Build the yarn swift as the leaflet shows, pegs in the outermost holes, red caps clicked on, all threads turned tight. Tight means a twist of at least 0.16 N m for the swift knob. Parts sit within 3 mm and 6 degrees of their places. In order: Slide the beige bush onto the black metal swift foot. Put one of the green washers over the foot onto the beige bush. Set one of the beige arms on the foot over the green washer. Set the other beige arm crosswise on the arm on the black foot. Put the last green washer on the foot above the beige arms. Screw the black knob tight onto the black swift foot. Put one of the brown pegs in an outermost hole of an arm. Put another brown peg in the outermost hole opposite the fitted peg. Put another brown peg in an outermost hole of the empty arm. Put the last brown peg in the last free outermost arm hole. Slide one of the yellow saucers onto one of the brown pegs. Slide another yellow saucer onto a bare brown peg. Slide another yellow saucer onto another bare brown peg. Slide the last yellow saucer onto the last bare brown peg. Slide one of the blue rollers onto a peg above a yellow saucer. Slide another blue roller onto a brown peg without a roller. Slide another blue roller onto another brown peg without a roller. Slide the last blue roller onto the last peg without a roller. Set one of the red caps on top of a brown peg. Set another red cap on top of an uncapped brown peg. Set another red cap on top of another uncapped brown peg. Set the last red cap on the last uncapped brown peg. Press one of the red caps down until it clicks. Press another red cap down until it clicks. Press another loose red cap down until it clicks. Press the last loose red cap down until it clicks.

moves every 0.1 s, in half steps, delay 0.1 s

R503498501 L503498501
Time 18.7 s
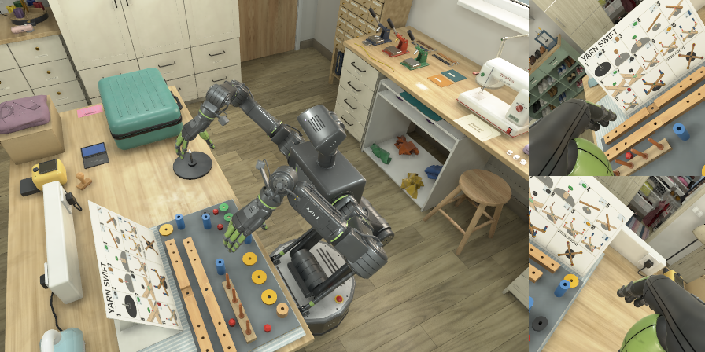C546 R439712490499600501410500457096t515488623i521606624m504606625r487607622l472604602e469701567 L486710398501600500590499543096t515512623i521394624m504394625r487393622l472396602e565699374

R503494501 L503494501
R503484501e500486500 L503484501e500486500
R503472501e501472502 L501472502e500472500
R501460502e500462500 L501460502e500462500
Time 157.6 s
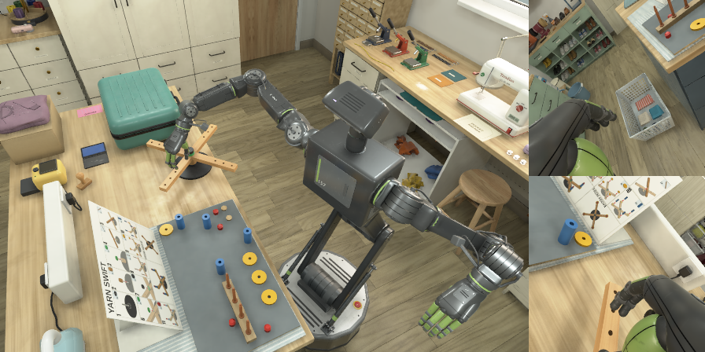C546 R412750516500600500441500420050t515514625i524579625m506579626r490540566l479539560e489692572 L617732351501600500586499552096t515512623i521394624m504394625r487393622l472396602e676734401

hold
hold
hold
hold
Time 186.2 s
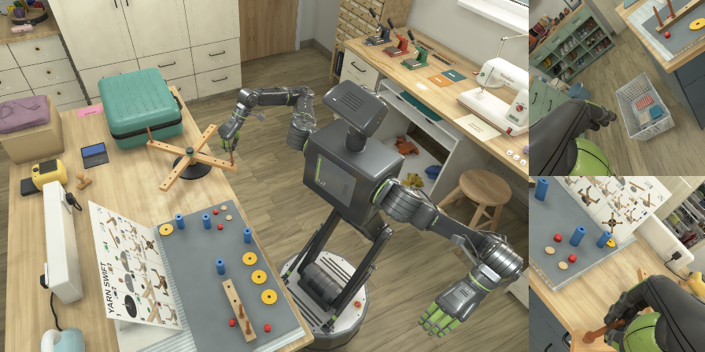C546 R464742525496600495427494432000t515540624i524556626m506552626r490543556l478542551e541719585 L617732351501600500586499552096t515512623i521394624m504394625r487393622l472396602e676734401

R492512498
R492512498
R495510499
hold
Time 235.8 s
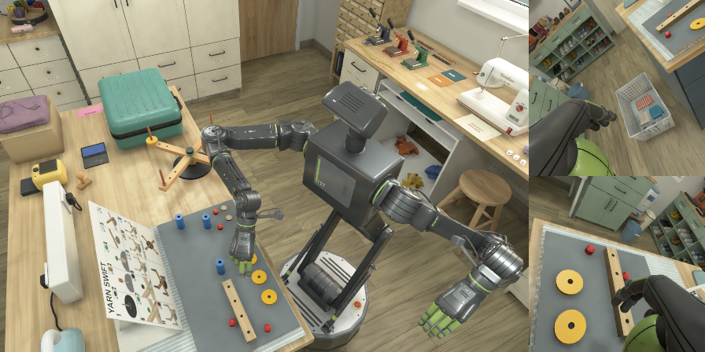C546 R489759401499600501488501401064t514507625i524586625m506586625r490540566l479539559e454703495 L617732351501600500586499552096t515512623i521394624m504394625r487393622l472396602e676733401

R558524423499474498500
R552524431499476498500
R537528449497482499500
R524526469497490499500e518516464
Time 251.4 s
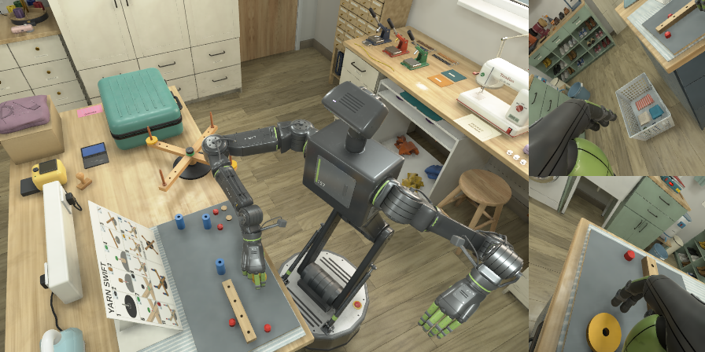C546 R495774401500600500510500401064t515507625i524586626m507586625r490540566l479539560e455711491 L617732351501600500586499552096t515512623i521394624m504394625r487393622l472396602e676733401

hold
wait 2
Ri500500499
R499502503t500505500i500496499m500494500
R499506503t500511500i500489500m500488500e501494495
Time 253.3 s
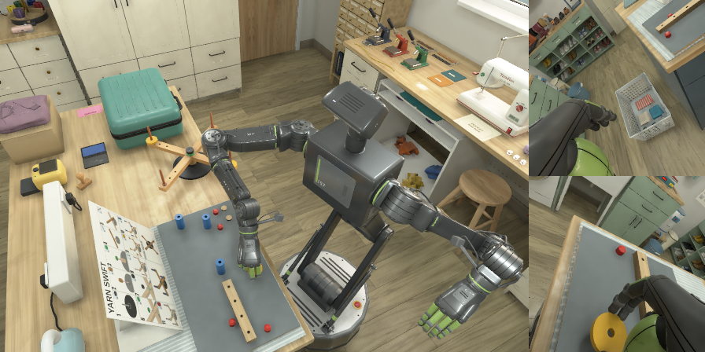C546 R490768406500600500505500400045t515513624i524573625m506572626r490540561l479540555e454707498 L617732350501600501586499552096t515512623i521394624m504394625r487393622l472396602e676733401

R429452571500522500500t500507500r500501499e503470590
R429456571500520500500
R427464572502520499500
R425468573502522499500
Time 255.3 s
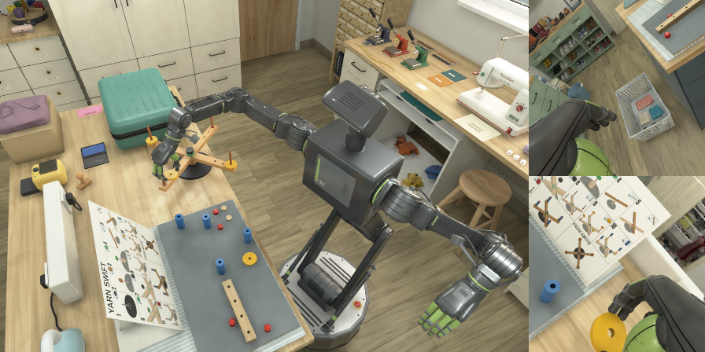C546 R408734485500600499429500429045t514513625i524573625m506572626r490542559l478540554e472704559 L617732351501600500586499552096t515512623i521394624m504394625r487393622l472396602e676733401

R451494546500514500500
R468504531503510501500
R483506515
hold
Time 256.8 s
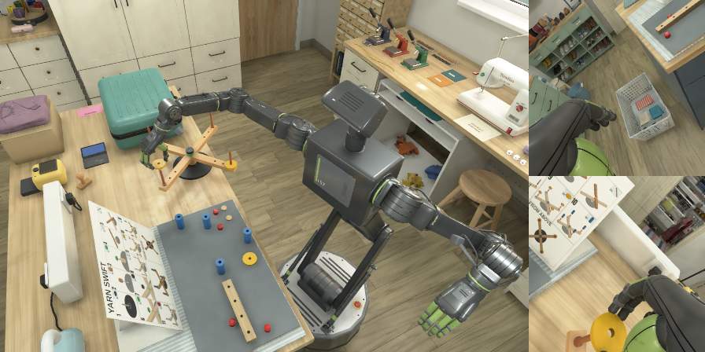C546 R396734496500600500421500439045t514513625i524573625m506572626r490542559l478540554e471704558 L617732351501600500586499552096t515512623i521394624m504394625r487393622l472396602e676733401

R498534497
R499526498
R500514500
hold
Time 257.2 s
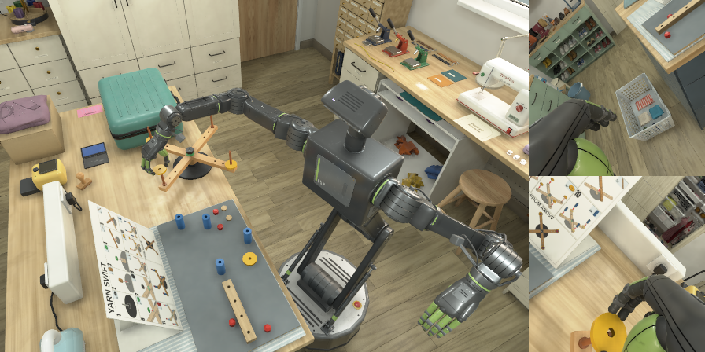C546 R395741495500600500421500439045t514513625i524573625m506572626r490542559l478540554e472705558 L617732351501600500586499552096t515512623i521394624m504394625r487393622l472396602e676733401

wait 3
R502500499
hold
hold
R500502500
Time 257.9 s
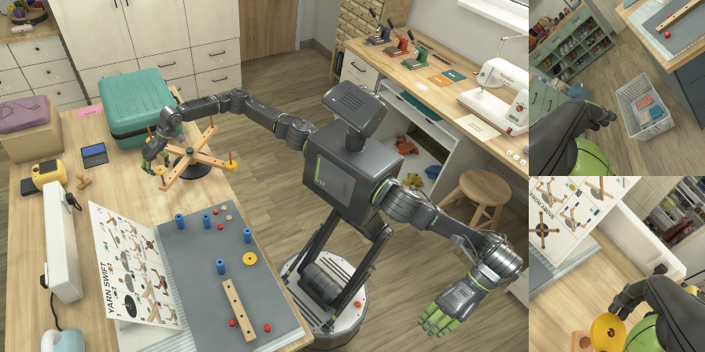C546 R396741495500600499421500439045t514513625i524573625m506572626r490542559l478540554e472705559 L617732351501600500586499552096t515512623i521394624m504394625r487393622l472396602e676733401

R498502501
R498502501
R497502499
R499504498
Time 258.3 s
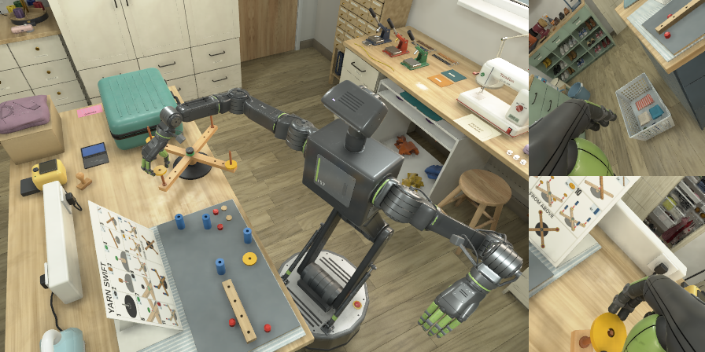C546 R395741496500600499421499439045t514513625i524573625m506572626r490542559l478540554e472705559 L617732351501600500586499552096t515512623i521394624m504394625r487393622l472396602e676733401

R502506499
R502508499
hold
hold
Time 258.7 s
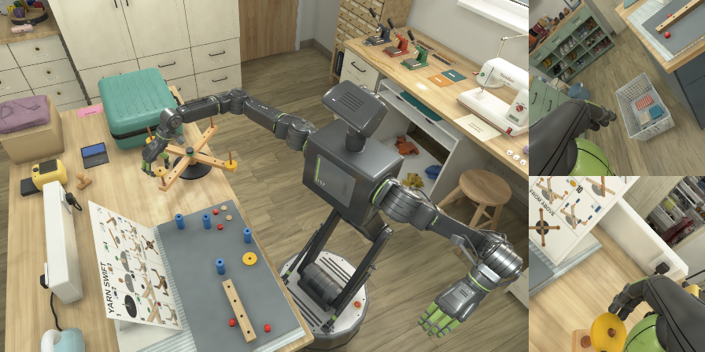C546 R395743496500600500421500439045t514513625i524573625m506572626r490542559l478540554e472705559 L617732351501600500586499552096t515512623i521394624m504394625r487393622l472396602e676733401

hold
R500512500
R500526500501500502500
R503540501
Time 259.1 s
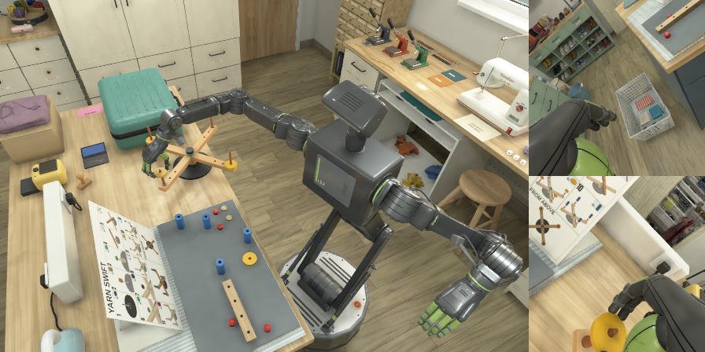C546 R395745496500600500421500439045t514513625i524573625m506572626r490542559l478540554e472705559 L617732351501600500586499552096t515512623i521394624m504394625r487393622l472396602e676733401

R502546499
R500546500
R500542500
R500532500
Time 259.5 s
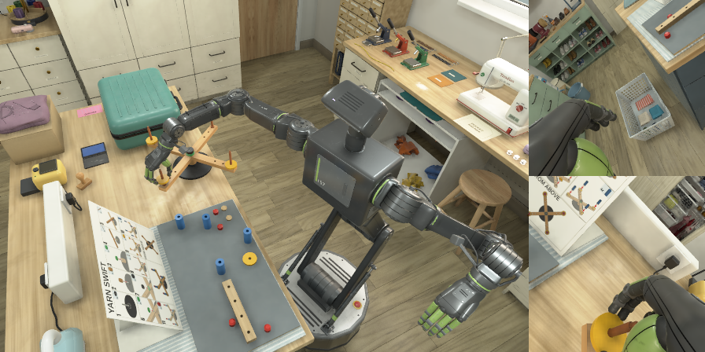C546 R395755496499600500421499439045t514513625i524573625m506572626r490542559l478540554e473706559 L617732351501600500586499552096t515512623i521394624m504394625r487393622l472396602e676733401

R500520500
R502510499
hold
hold
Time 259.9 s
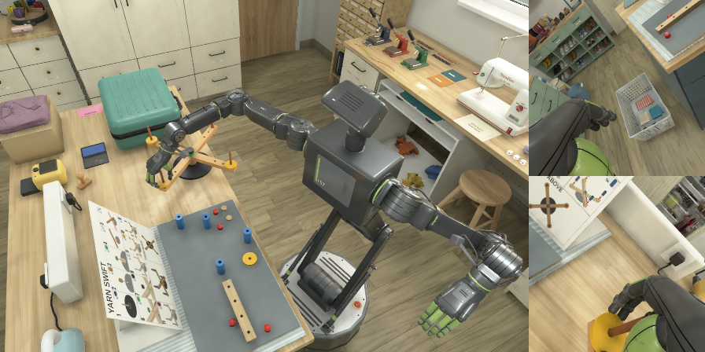C546 R395759496499600500421499439045t514513625i524573625m506572626r490542559l478540554e473707559 L617732351501600500586499552096t515512623i521394624m504394625r487393622l472396602e676733401

R500498500
Rt499505500m500497499
Rt500502500i500499500m500499500
R500500500t500499500i500501500m500501500
Rt501497500i500504500m500504500
R500498500t500495500i500506500m500505500
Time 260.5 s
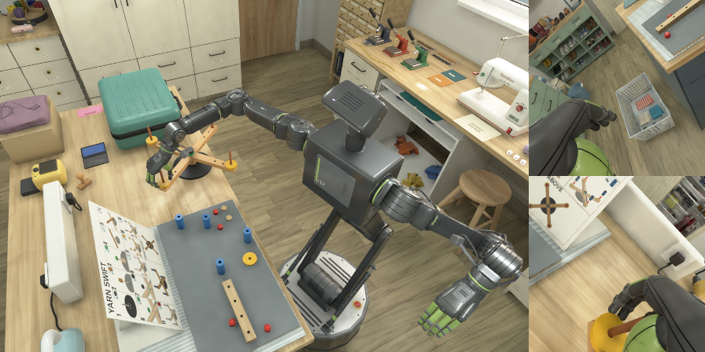C546 R395760496499600500421499439047t514512625i524574625m507573626r490542559l478540554e473707559 L617732351501600500586499552096t515512623i521394624m504394625r487393622l472396602e676733401

R501484497t501492500i500512500m500513500r500500502l500500502
R504464495t501497500m500510500r500500503
R510440489500496500500t501500500i500506500r500500503
R521426480500492500500l500500502
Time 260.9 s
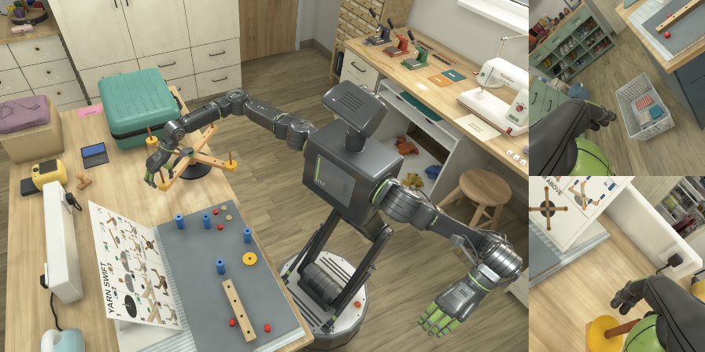C546 R396756495499600500421499439064t515506625i524584626m507584626r490541561l478540555e473707560 L617732351501600500586499552096t515512623i521394624m504394625r487393622l472396602e676733401

R544436461500482500500r500500502
R565454445500474500500r500500502l500500502
R576480433499470498500r500500502
R582502427501468497500
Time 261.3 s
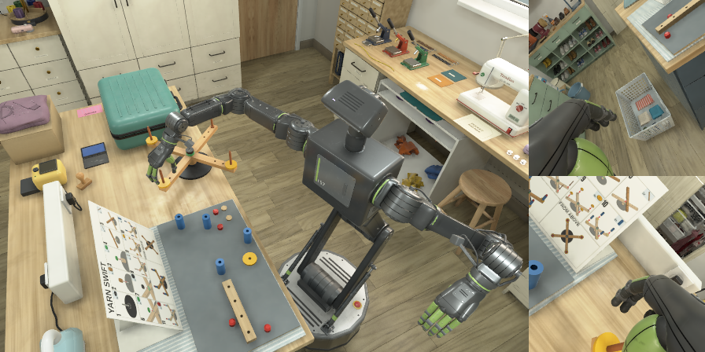C546 R405743488499600500429499429064t515507625i524586626m507586626r490541564l478540557e473706560 L617732351501600500586499552096t515512623i521394624m504394625r487393622l472396602e676733401

R582512427502468499500r500499501l501500501
R581512425499468498500r500499501
R582514427499468498500l501499501
R582514427499468498500
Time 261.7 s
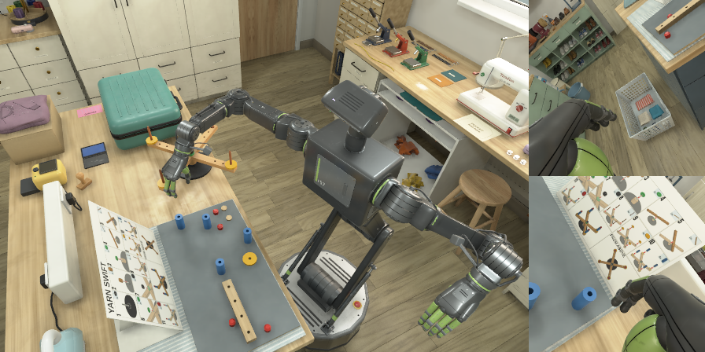C546 R423745472499600500448500414064t515507625i524586626m507586626r490541565l479540559e472706558 L617732351501600500586499552096t515512623i521394624m504394625r487393622l472396602e676733401

R583512429499468498500e482494474
R582512427499468498500e478494467
R580512428500468500500e473494460
R581514430500468500500e471496452
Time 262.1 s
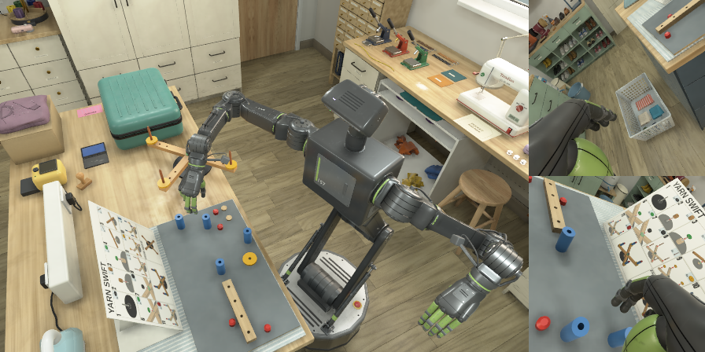C546 R441747456500600500471500404064t515507625i524586626m507586626r490540566l479539559e467705552 L617732351501600500586499552096t515512623i521394624m504394625r487393622l472396602e676733401

R581512430499468498500e470496446
R582514427499468498500e468500435
R582514427499468498500e469496430
R581514430499470498500
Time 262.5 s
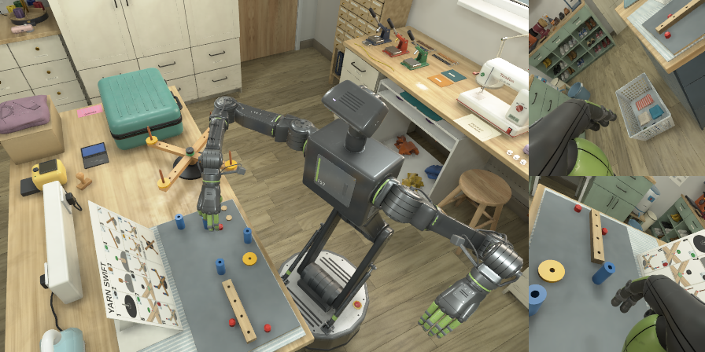C546 R462751438500600500498500400064t515507625i524586626m507586626r490540566l479539559e459704536 L617732351501600500586499552096t515512623i521394624m504394625r487393622l472396602e676733401

R580516431498470501500
R579528433500470500500
R566544443499474498500
R553558456497480499500
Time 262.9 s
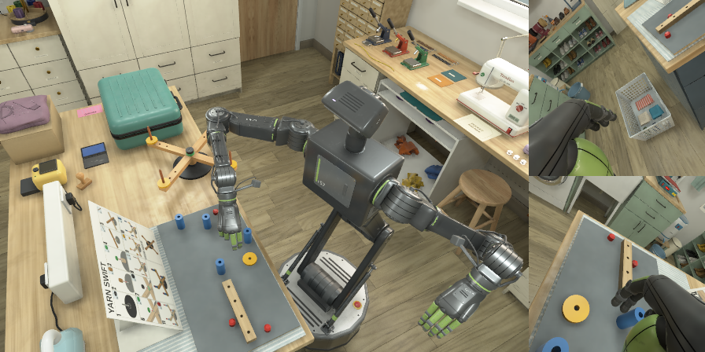C546 R479757423500600501521501402064t515507625i524586626m507586626r490540566l479539559e454706518 L617732351501600500586499552096t515512623i521394624m504394625r487393622l472396602e676733401

R535554472498486501500
R518542487500492500500
R507522496
hold
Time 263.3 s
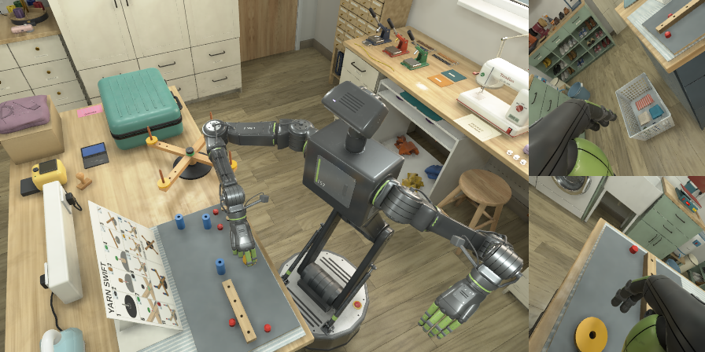C546 R486768417500600501530501405064t515507625i524586626m507586626r490540566l479539559e453711511 L617732351501600500586499552096t515512623i521394624m504394625r487393622l472396602e676733401

hold
hold
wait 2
R496498505
hold
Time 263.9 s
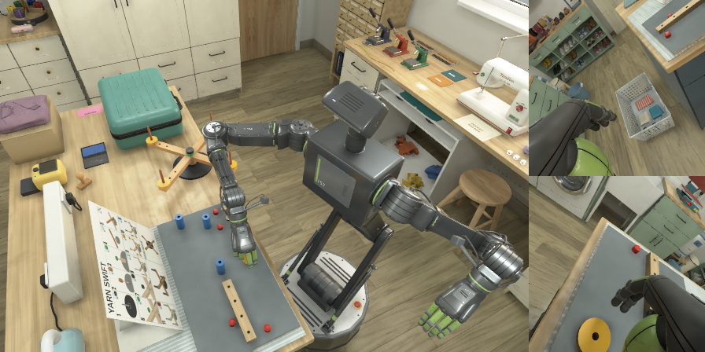C546 R486768417500600500530500405064t515507625i524586626m507586626r490540566l479539559e453711511 L617732351501600500586499552096t515512623i521394624m504394625r487393622l472396602e676733401

hold
hold
R503512505500494500500
R505524509500488500500
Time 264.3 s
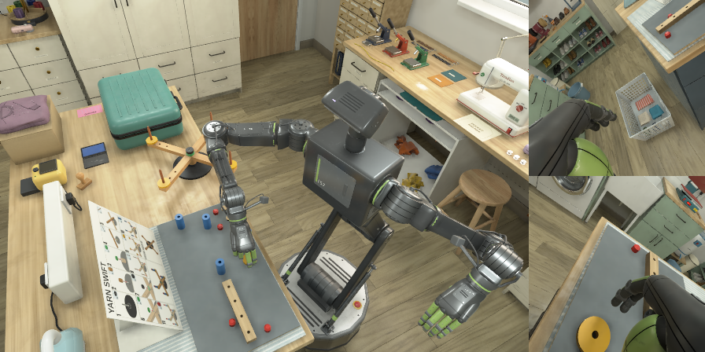C546 R486768418500600500530500405064t515507625i524586626m507586626r490540566l479539559e453711512 L617732351501600500586499552096t515512623i521394624m504394625r487393622l472396602e676733401

R503530510499488498500e501510502
R502532508499492498500e501510502
R501528506
R500520504
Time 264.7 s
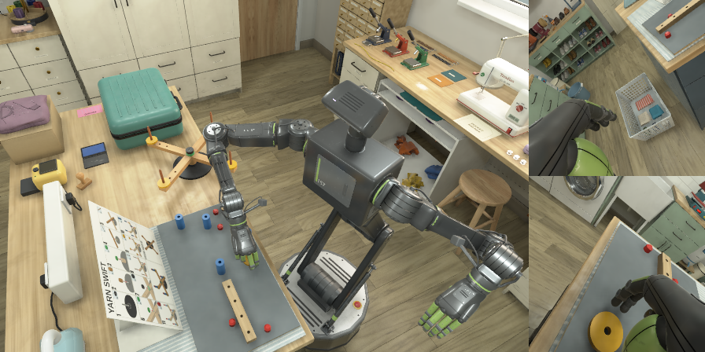C546 R487775419501600500537500407064t515507625i524586626m507586626r490540566l479539559e454713512 L617732351501600500586499552096t515512623i521394624m504394625r487393622l472396602e676733401

hold
hold
hold
R498506501t500505500i500494500m500494500
R498510501t500511500i500488500m500488500
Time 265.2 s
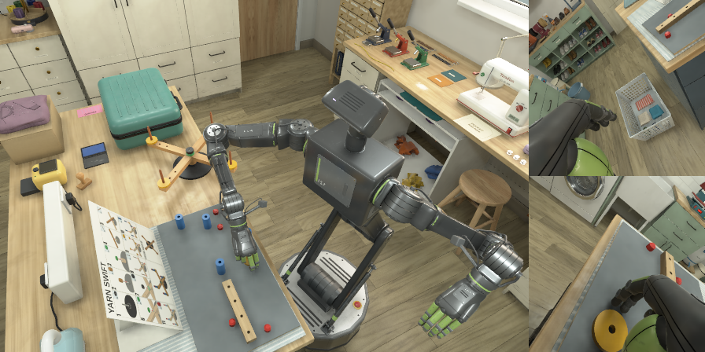C546 R487776419501600500537500407063t515507625i524586626m506585625r490540566l479539559e454715512 L617732351501600500586499552096t515512623i521394624m504394625r487393622l472396602e676733401

R499510503501500502500t500511500i500488500m500488500
Rt500511500i500488500m500488500
Rt500511500i500494500m500495500
Rt500498500i499493500m500501500
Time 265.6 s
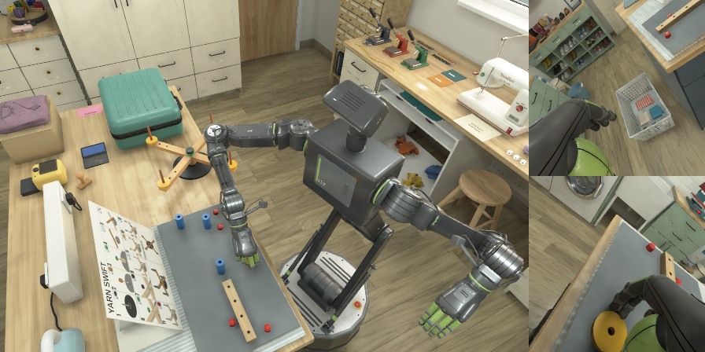C546 R487776419500600499537499407047t515513625i524576626m507574625r490540566l479539559e454715512 L617732351501600500586499552096t515512623i521394624m504394625r487393622l472396602e676733401

Ri499492499
R497508507t500503499i499496499m500497499
R495490508t501508499i499496499m500495499r500500497l500500498
R494464509
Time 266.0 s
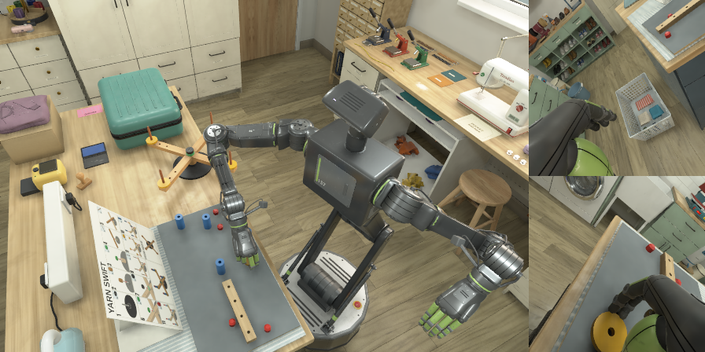C546 R487776418500600499537499407047t515512625i524573626m507574625r490540566l479539559e454715512 L617732351501600500586499552096t515512623i521394624m504394625r487393622l472396602e676733401

R492432510500502500500r500500497l500500497
R488416519500506500500i500496499r500500497
R476412538500514500500t500507499l501501498e504456549 Le499500498
R464418557500520500500
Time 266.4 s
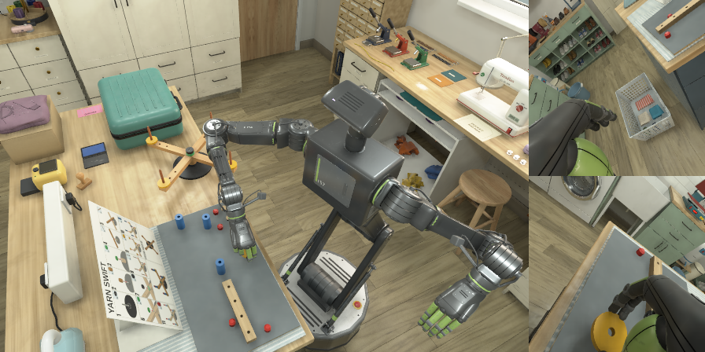C546 R484762422500600500534500406045t515513624i524573625m507573625r490540562l479539556e454707519 L617732351501600500586499552096t515512623i521394624m504394625r487393622l472396602e676733401

R451442577500526500500t500506500r500501498l500501498
R442468589502532499500
R438482594502534499500
R440484595500534500500
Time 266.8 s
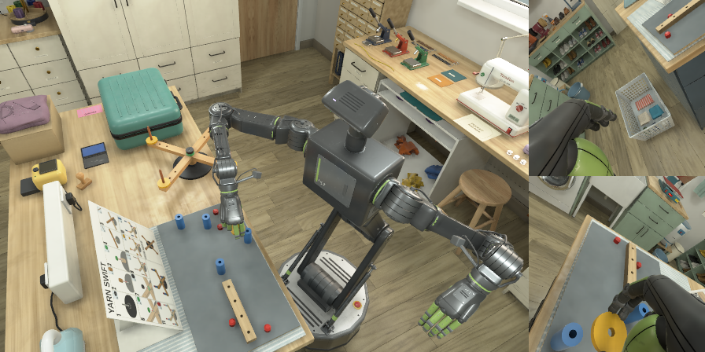C546 R475752436500600500516500401045t515512625i524572625m507572625r490541560l479541554e458704535 L617732351501600500586499552096t515512623i521394624m504394625r487393622l472396602e676733401

R443484595500536500500
R444486597503536501500
R444486597503534501500
R447484598500534500500
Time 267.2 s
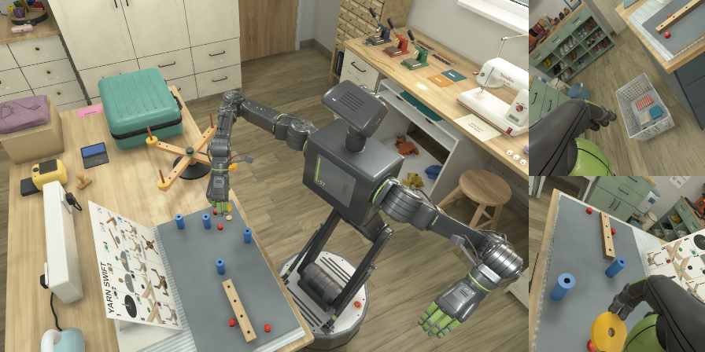C546 R462748457500600500489500401045t515512625i524572625m507572625r490541559l478541554e470706557 L617732351501600500586499552096t515512623i521394624m504394625r487393622l472396602e676733401

R450484598500536500500
R453486601503536501500e569516556
R456486601503536501500e569520549
R459484602502534499500e567518541
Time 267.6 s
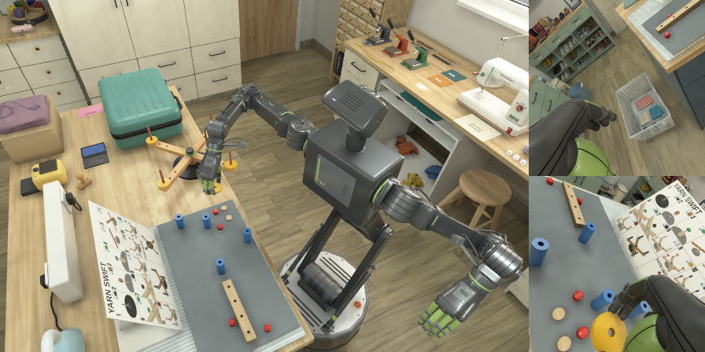C546 R451745479500600500463500407045t515512625i524572625m507572625r490541559l478541554e486708572 L617732351501600500586499552096t515512623i521394624m504394625r487393622l472396602e676734401

R462484603500534500500e566514535
R464486603500536500500e565514531
R468486606503536501500e563514527
R473484605503536501500e557508521
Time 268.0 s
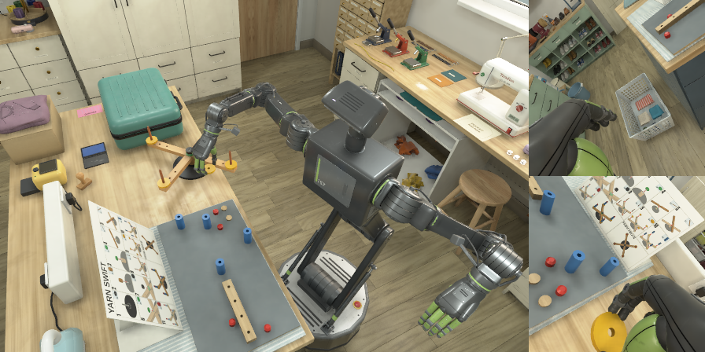C546 R442742505500600499437499423045t515512625i524572625m507572625r490541559l478541554e505712582 L617732351501600500586499552096t515512623i521394624m504394625r487393622l472396602e676733401

R478484607502536499500e555510518
R481484607502536499500e550510514
R483484606501536502500e546506510
R485484607501534502500e542504507
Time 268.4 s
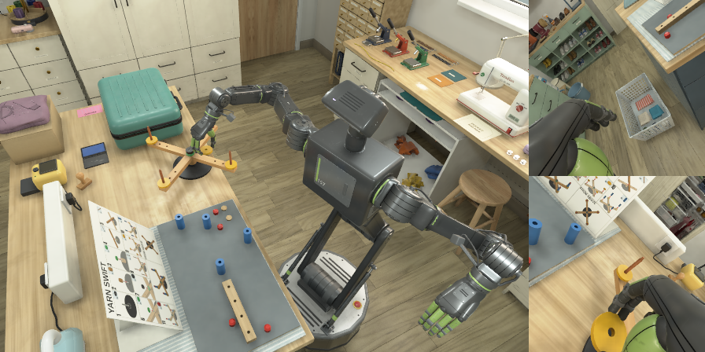C546 R438739526500600500420500440045t515512625i524572625m507572625r490541559l478541554e514714584 L617732351501600500586499552096t515512623i521394624m504394625r487393622l472396602e676733401

R488484608502534499500e536502506
R491484608502536499500
R493486607502536499500
R495484608503534501500
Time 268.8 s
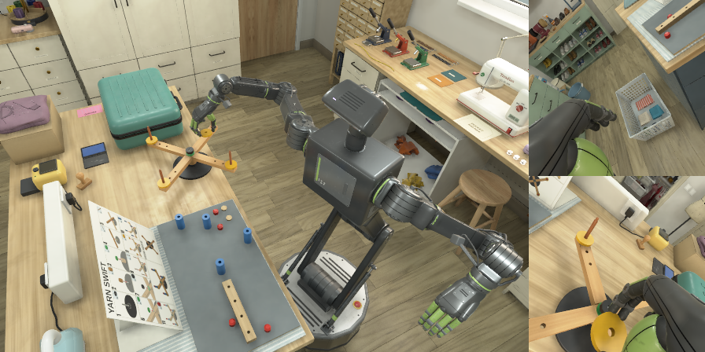C546 R435736550500600499407500464045t515512625i524572625m507572625r490541559l478541554e522714586 L617732351501600500586499552096t515512623i521394624m504394625r487393622l472396602e676733401

R498484609501534502500
R499484606500534500500t500508499i500498500e513498502
R500486600502532499500
R499490592503528501500
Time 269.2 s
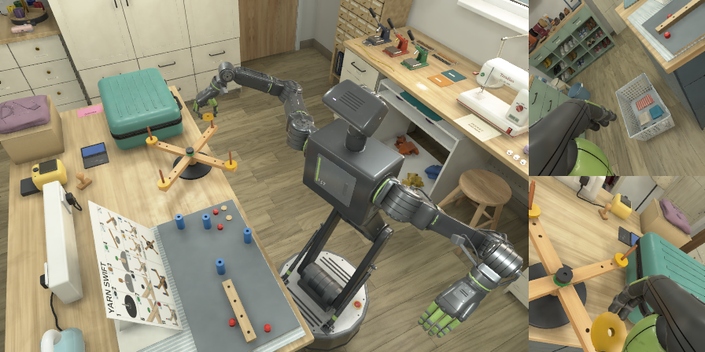C546 R435733578500600499400500492045t515513625i524573625m507573625r490541559l478541554e527713586 L617732351501600500586499552096t515512623i521394624m504394625r487393622l472396602e676734401

R500500570503522501500
R499510545502516499500t501506500i499496500m499496499
R499508522
hold
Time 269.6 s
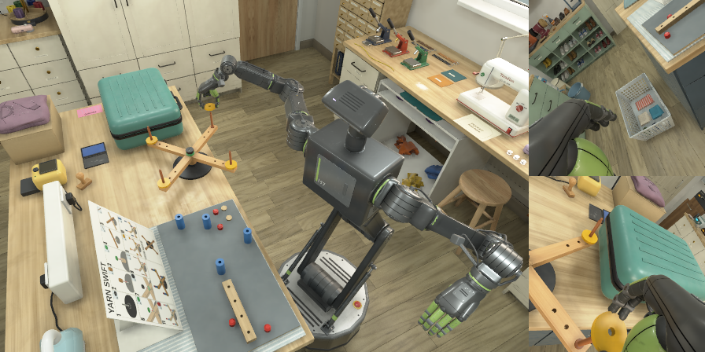C546 R435733591500600500400500506045t515513624i524573626m506573625r490541559l478541554e528712587 L617732351501600500586499552096t515512623i521394624m504394625r487393622l472396602e676733401

R500500496
hold
hold
hold
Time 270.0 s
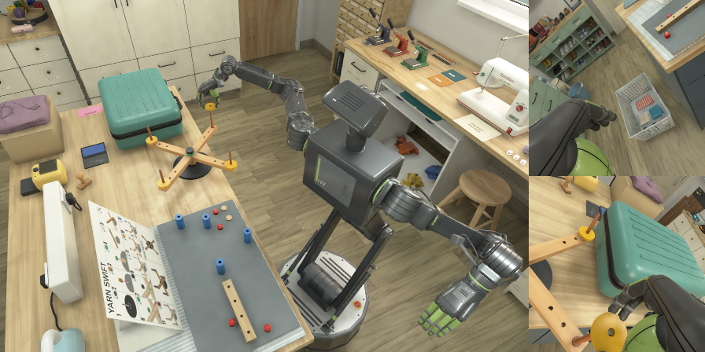C546 R435734592500600500400500507045t515513625i524572626m506572625r490541559l478541554e529712587 L617732351501600500586499552096t515512623i521394624m504394625r487393622l472396602e676733401

R500498496
R499498494
hold
Rt499507499i500498499
hold
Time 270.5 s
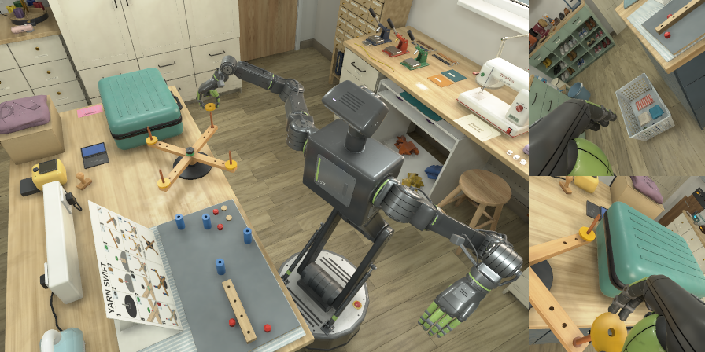C546 R435734591500600500400500507045t515513625i524572626m506572625r490541559l478541554e529712587 L617732351501600500586499552096t515512623i521394624m504394625r487393622l472396602e676733401

hold
R497514495498500501500
R497530495
R498532497
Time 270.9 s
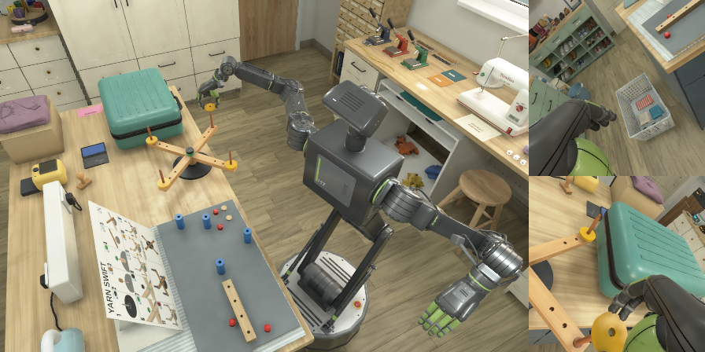C546 R435735591500600500400500507045t514513624i524573625m506572625r490541559l478541554e529713587 L617732351501600500586499552096t515512623i521394624m504394625r487393622l472396602e676733401

R498526497
R498514497
hold
hold
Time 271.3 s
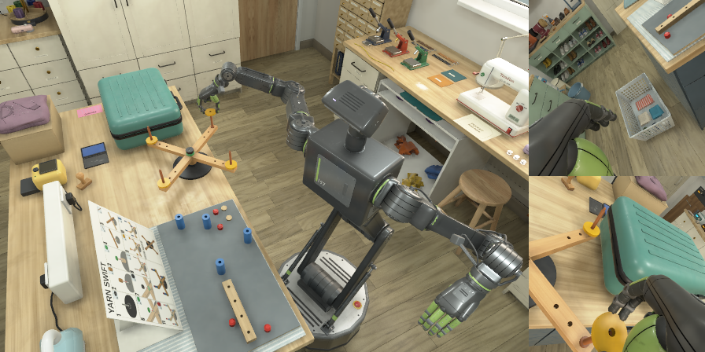C546 R434741591500600499400500507045t514513624i524573625m506572625r490541559l478541554e530715586 L617732351501600500586499552096t515512623i521394624m504394625r487393622l472396602e676733401

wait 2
R501498497
R502500496
hold
R499502498
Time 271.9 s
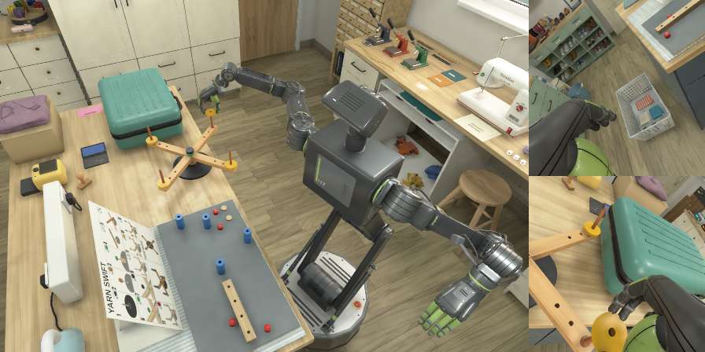C546 R435741590500600499400500507045t514513624i524573625m506572625r490541559l478541554e531715586 L617732351501600500586499552096t515512623i521394624m504394625r487393622l472396602e676733401

R497502499
R498502501
R497502499t501507500i500497500
R497504499
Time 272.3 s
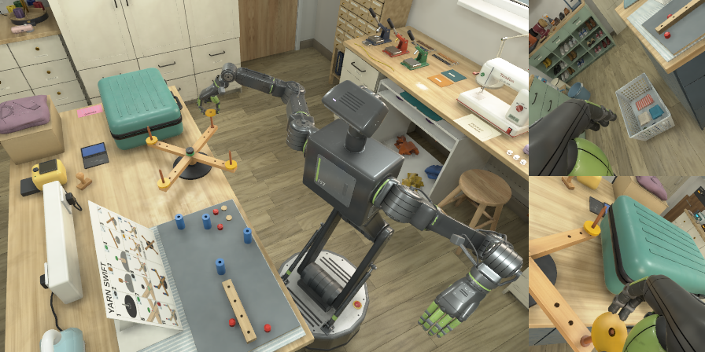C546 R435742591500600499400500507045t514513624i524573625m506572625r490541559l478541554e531715586 L617732351501600500586499552096t515512623i521394624m504394625r487393622l472396602e676733401

R499506498
R501506497
R501504497
hold
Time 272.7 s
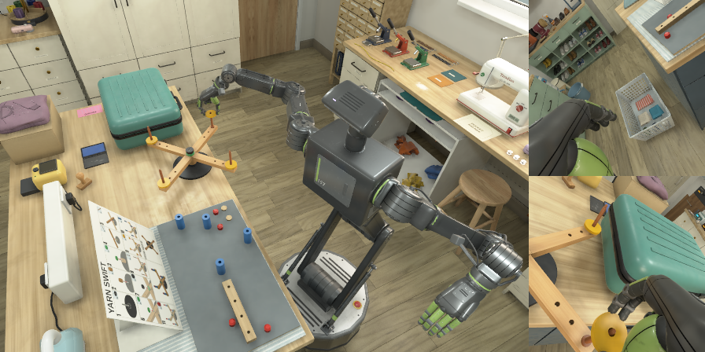C546 R435743591500600499400500507045t515513625i524572626m506572625r490541559l478541554e531716586 L617732351501600500586499552096t515512623i521394624m504394625r487393622l472396602e676733401

hold
hold
R499512498
R499528498
R499540498
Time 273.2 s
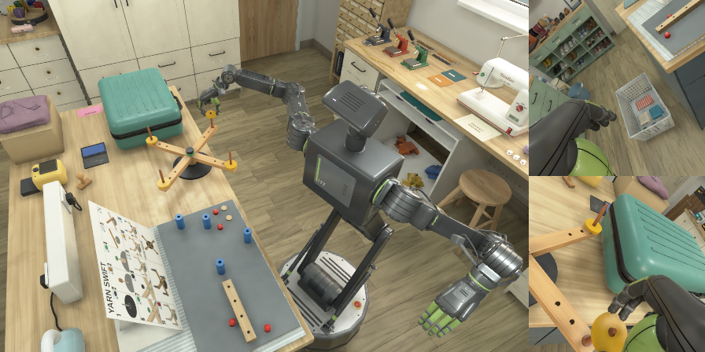C546 R435745591500600499400500507045t515513625i524572626m506572625r490541559l478541554e531717586 L617732351501600500586499552096t515512623i521394624m504394625r487393622l472396602e676733401

R499548498
R499548498e507524496
R499542498
R498532497
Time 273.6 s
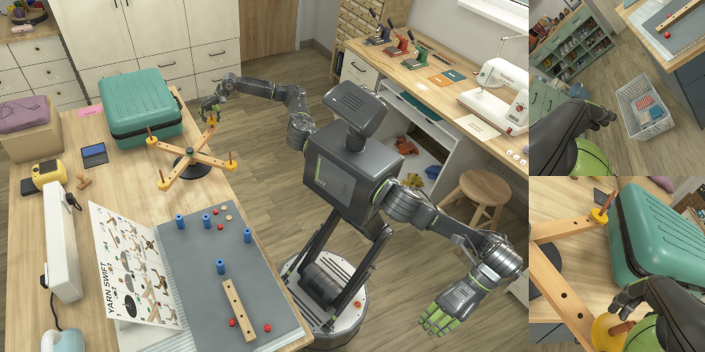C546 R435754591500600499400500507045t515513625i524572626m506572625r490541559l478541554e533720586 L617732351501600500586499552096t515512623i521394624m504394625r487393622l472396602e676733401

R499522498
R501510497
hold
hold
